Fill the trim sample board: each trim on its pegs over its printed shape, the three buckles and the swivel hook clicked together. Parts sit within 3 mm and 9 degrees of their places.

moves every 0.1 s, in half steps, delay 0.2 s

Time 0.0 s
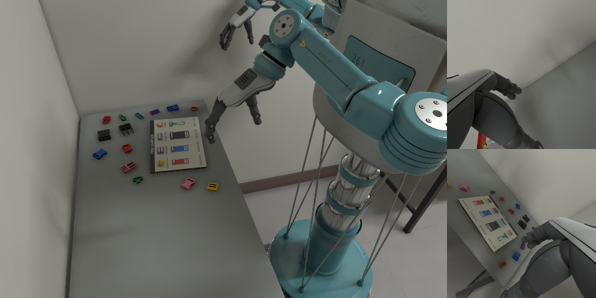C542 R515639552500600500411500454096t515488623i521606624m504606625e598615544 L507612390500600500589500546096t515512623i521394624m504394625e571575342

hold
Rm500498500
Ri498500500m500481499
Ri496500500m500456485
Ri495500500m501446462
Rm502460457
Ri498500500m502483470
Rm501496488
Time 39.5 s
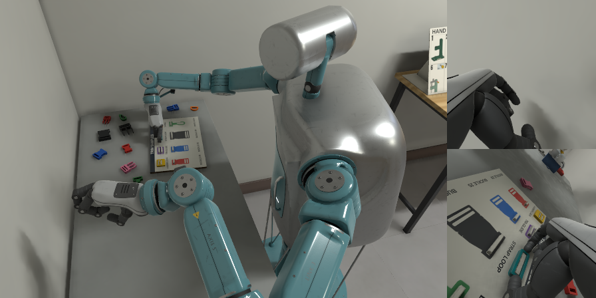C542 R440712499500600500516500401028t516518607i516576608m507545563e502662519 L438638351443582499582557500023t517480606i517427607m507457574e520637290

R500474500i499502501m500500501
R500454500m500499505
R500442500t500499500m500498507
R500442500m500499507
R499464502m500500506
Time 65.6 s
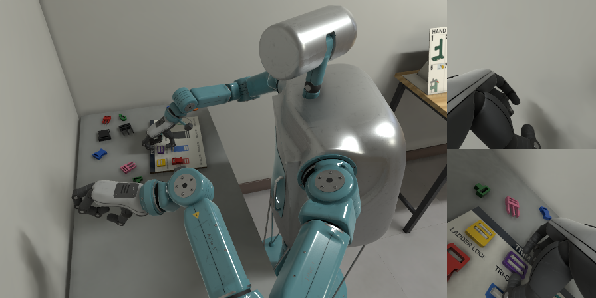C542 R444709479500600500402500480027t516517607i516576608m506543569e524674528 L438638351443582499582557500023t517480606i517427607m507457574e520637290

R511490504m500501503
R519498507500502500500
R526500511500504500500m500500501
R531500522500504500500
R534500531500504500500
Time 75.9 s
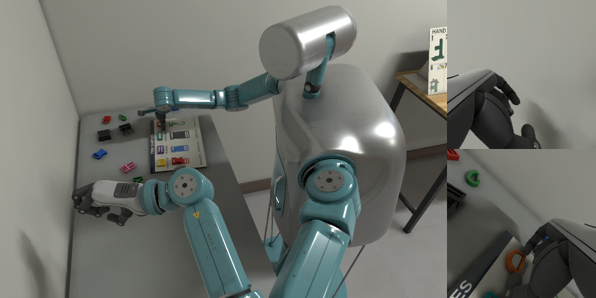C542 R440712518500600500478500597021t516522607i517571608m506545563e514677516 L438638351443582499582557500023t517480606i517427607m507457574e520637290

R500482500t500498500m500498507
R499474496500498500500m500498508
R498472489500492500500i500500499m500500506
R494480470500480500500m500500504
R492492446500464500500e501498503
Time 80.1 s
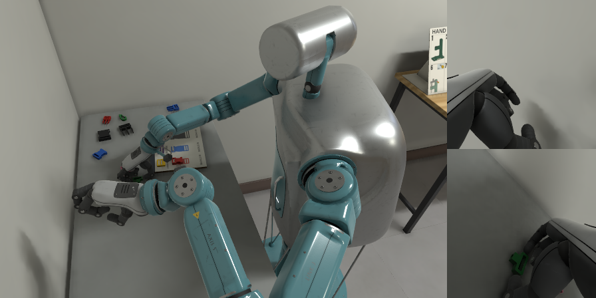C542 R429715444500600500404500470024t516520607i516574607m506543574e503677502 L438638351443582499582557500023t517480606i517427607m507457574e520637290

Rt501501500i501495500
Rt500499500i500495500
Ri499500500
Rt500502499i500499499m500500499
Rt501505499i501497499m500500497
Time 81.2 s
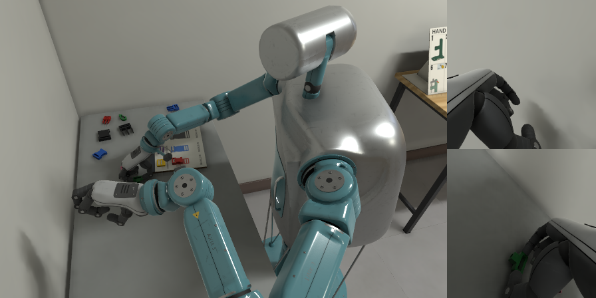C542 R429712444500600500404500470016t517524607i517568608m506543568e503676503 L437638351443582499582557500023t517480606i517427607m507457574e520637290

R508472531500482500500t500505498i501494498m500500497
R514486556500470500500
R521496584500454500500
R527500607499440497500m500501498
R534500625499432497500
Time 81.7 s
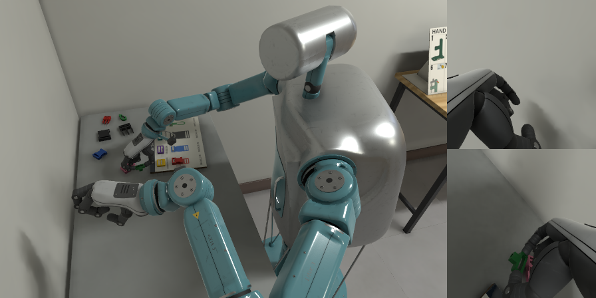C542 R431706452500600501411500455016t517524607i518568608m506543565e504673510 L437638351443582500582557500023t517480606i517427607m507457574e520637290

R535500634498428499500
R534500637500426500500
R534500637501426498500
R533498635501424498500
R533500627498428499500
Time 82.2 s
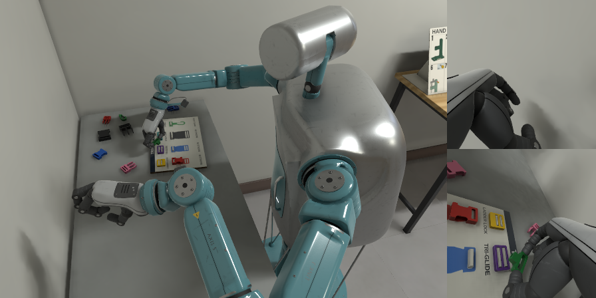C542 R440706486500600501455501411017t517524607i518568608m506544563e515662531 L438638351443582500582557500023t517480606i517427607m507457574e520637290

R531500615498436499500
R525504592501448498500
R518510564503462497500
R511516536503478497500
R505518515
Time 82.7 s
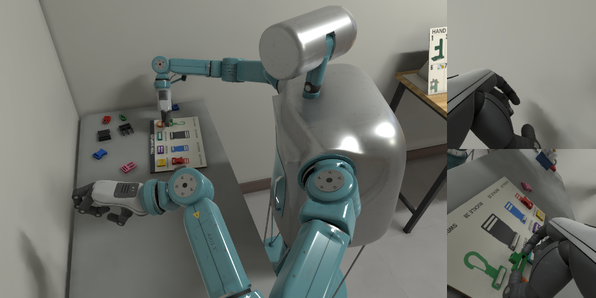C542 R447706515499600499510499400017t517524607i518568608m506544563e511656532 L438638351443582499582557500023t517480606i517427607m507457574e520637290

R502514505501498498500
hold
hold
hold
R500502500
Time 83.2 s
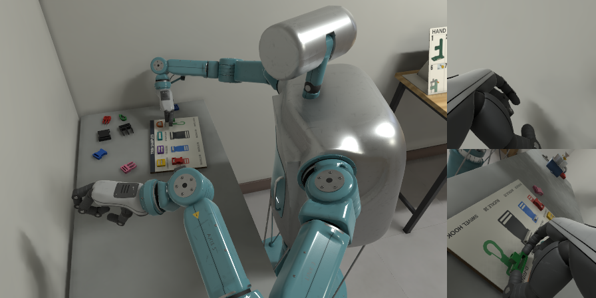C542 R448709519500600500516500401017t517524607i518568608m506544563e509655530 L438638351443582499582557500023t517480606i517427607m507457574e520637290

R500506500
R498510499
R498510499
R500510500
R502510501
R500508500
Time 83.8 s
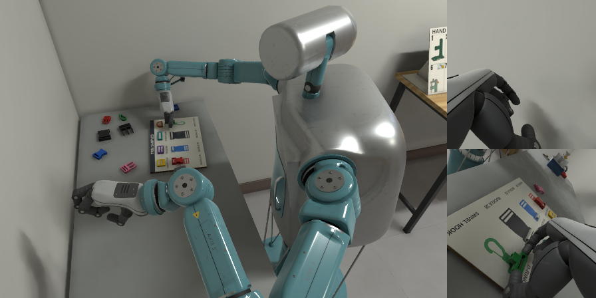C542 R448711519500600500516500401017t517524607i518568608m506544563e508656529 L437638351443582499582557500023t517480606i517427607m507457574e520637290

hold
R500502500
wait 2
R500498500t499502499i500496499
Rt500499500i500499500
Ri500501500
Rt500498500i500502500
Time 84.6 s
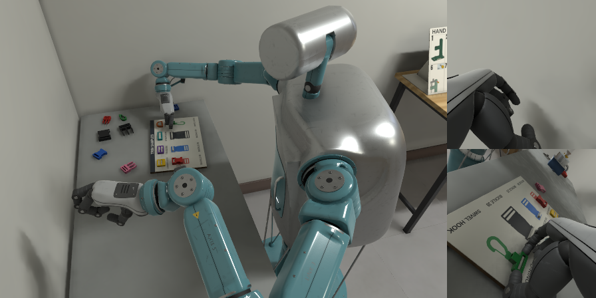C542 R448712519500600500516500401017t517524607i517568608m506544563e508656529 L438638351443582499582557500023t517480606i517427607m507457574e520637290

Rt500498500i500502500
R500498500t500497500i500503500
R500490500t499496500i499505500m500499504
R500480500i499504499m500499507
R501470496500504500500m500499507
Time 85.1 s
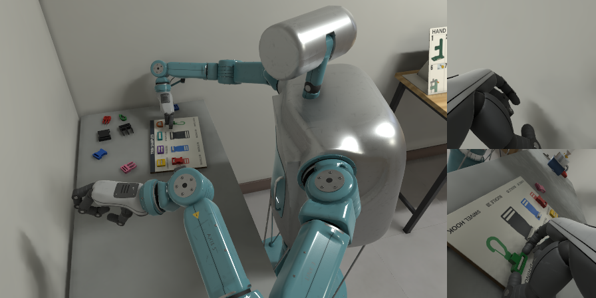C542 R448712519500600500516500401021t517521607i517571608m506544563e508656529 L438638351443582499582557500023t517480606i517427607m507457574e520637290

R501464490500508500500m500500506
R503464469500518500500
R505464444500532500500m500501503
R509456416500550500500e554498538
R510446395500562500500e554490538
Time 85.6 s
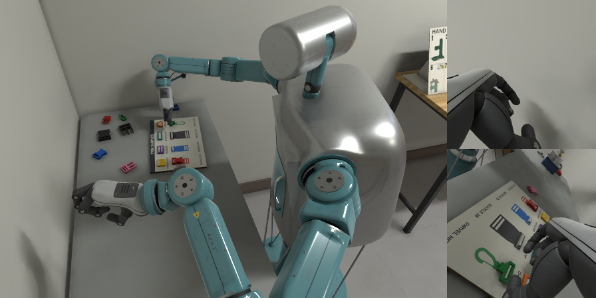C542 R448704514500600500506500400026t516518607i516575607m506543573e514656534 L437638351443582500582557500023t517480606i517427607m507457574e520637290

R512440383497568501500
R511438379497570501500
R511438379497572501500
R511438381497570501500
R509444391496564501500
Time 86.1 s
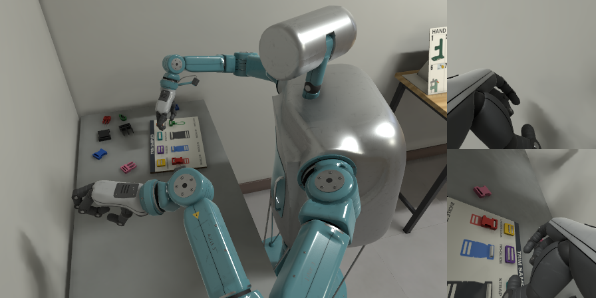C542 R451691489500600502456502410026t516518607i516575607m506544574e523653540 L438638351443582499582557500023t517480606i517427607m507457574e520637290

R508452407496556501500
R506466434497542501500
R504478459498526499500
R502490482498512499500
R500496494500504500500
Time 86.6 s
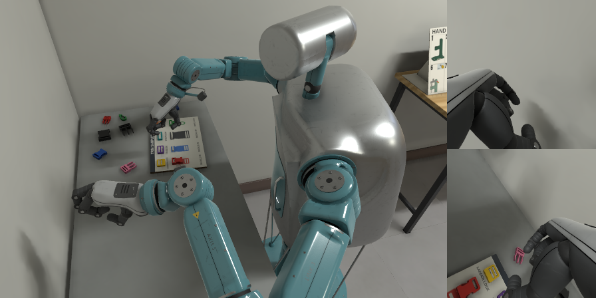C542 R454677462499600500415500447026t516518607i516575607m506544574e510655531 L437638350443582499582557500023t517480606i517427607m507457574e520637290

R500500500
hold
hold
hold
Re501514492
Re500538477
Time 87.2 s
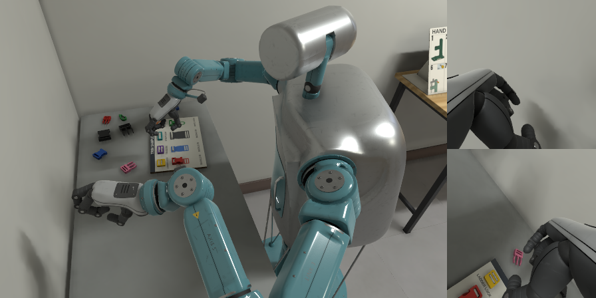C542 R454676461500600500414500450026t516518607i516575607m506544574e510655531 L438638351443582499582557500023t517480606i517427607m507457574e520637290

Re498556463
Re497562454
Re498562446
Re498560440
Re499556436
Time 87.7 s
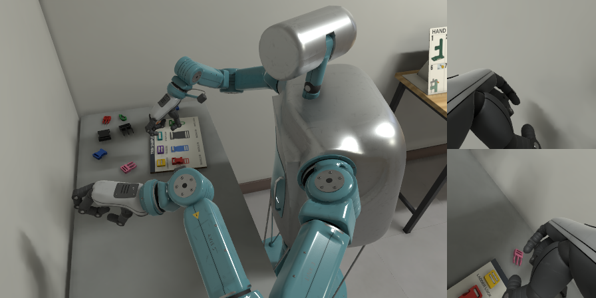C542 R454676461500600500414500450026t516518607i516575607m506544574e510666524 L437638351443582499582557500023t517480606i517427607m507457574e520637290

Re498548434
Re500530453
hold
hold
hold
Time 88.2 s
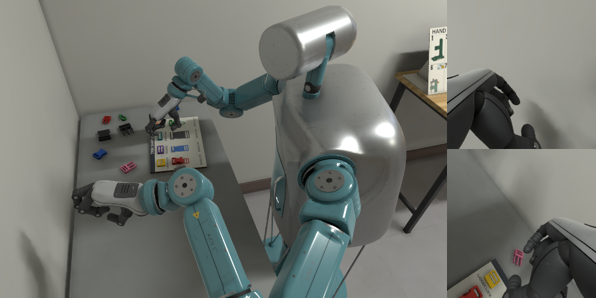C542 R454676461500600500414500450026t516518607i516575607m506544574e510679509 L437638351443582499582557500023t517480606i517427607m507457574e520637290

B501499496
B504496485
B509492471
B513487458
B516484447
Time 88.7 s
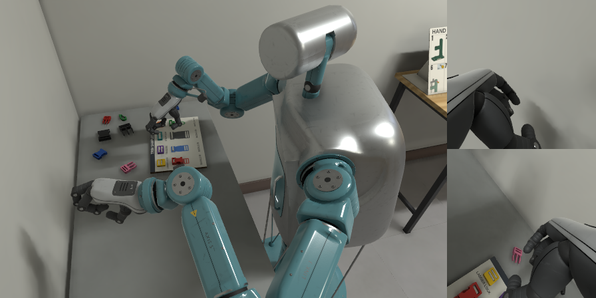C542 R454676463500600500413500451026t516518607i516575607m506544574e511679510 L436638354443582501582557499023t517480606i517427607m507457574e517637292

B518482438
B519480432
B520479430
B520479430
B519480434
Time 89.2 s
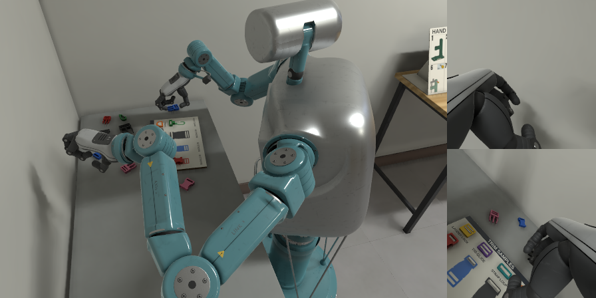C542 R458676499500600500404500471026t516518607i516575607m506544574e524679532 L417638395444582513580557481023t517480606i517427607m507457574e483637318

R501500498 B517482440
B515485449
B511488460
B508492473
B504497487
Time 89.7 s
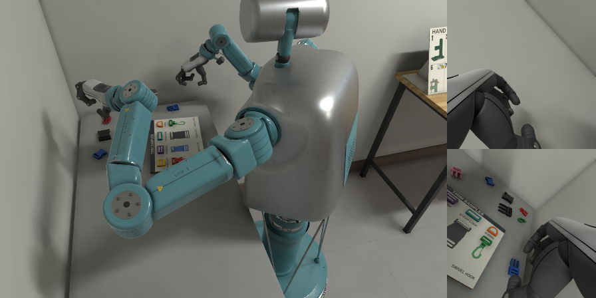C542 R472676537500600500400500495026t516518607i516575607m506544574e544679554 L407638447449582526573557463023t517480606i517427607m507457574e452637355

hold
hold
hold
hold
hold
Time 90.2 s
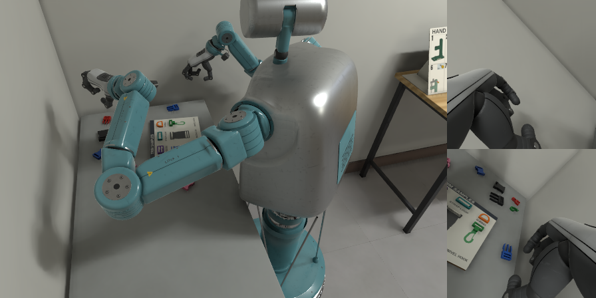C542 R476676544500600500400500500026t516518607i516575607m506544574e549679557 L407638457450582529571557459023t517480606i517427607m507457574e447637364

hold
Li500499501
Lt501503506i499495508
Lt501512514i498484515
Lt502523516i499475514
Lt500527510i500476507
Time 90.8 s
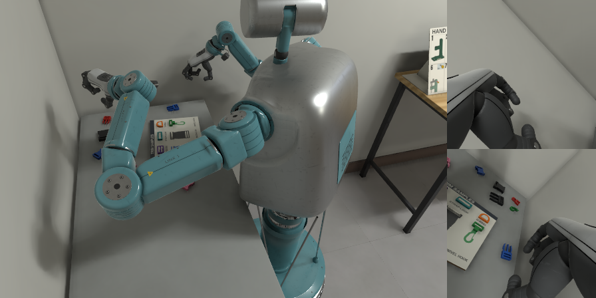C542 R476676544500600500400500500026t516518607i516575607m506544574e549679557 L407638457450582529571557459027t517482610i516422613m507457574e447637364

Lt500520502
Lt497509499i501495499
Lt497504499
hold
hold
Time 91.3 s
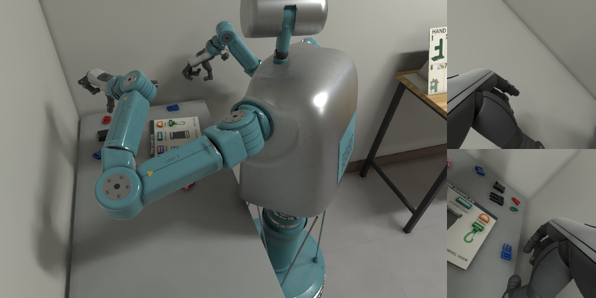C542 R476676544500600500400500500026t516518607i516575607m506544574e549679557 L407638457450582529571557459070t516511623i515396624m507457574e447637364

hold
R519508507500502500500e527498514 L495512502499500497500t500495501i499504500
R540516514500506500500e560494528 L489530507496502492500t500489501i499510500
R569526527498512499500e603488539 L480556514492502487500t500488501i500509500
R592534535498516499500e630492527 L472580520488502481500t500487501i500506499
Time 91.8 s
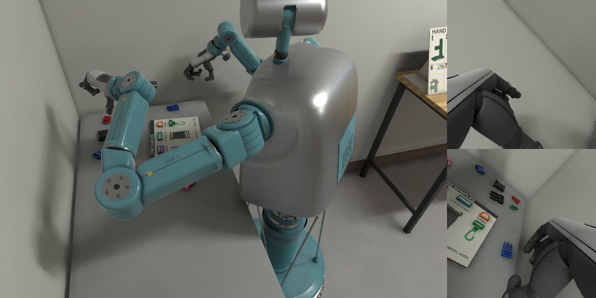C542 R480677546500600501400500502026t516518607i516575607m506544574e555679560 L406641458452583528572555458061t515507624i515405627m507457574e447638364

R602540536500516500500 L464604523485504476500t500487500i500508499
R598540535500514500500 L459618526483504471500t500488500i500510500
R577532528501512498500 L456622529481504470500t500490500i500511500
R555522519501510498500 L455622531481504470500t500499500i500502500
R528510510 L456624529482504472500t500495500i500505500m500500499
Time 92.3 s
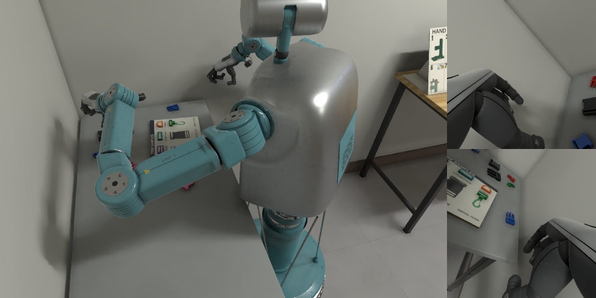C542 R503686554499600500401499515026t516518607i516575607m506544574e583678562 L398666463471594518580534450037t515490624i515418626m507457574e445643370

R509504503 L458620528482504472500t500498500i500503500m500500501e486524563
L464610523485504478500t500497500e489520562
L470594519487502483500i500503500m500500501
L481570510493500489500t501494499i501506499m500500498
L492544506498500495500t500499500i500501500m499500500
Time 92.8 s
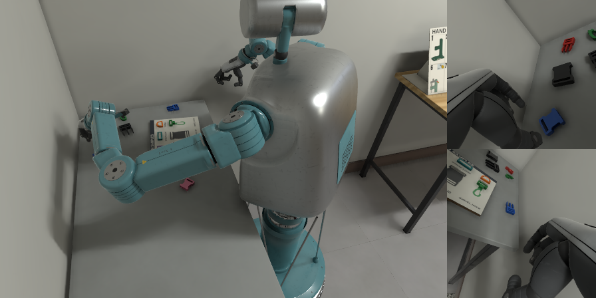C542 R508688556500600500402500518026t516518607i516575607m506544574e593677560 L388699470498600502583503444029t515485625i515424626m507457575e441652390

L497522501t500499500i500498500
Lm500500501
Li500498500
hold
hold
hold
